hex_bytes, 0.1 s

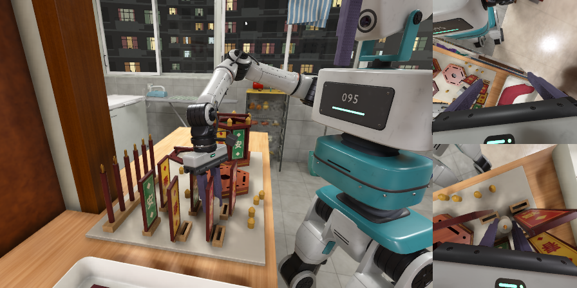R -6 377 528, 13 99 -11, -65 0 -76, 36. L 230 -13 323, 0 100 0, 30 0 -95, 128. Base. Camera 442, 0 34 94, 100 -1 0

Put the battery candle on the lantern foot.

8008007E5800800800CAD800800800800800800000800800800
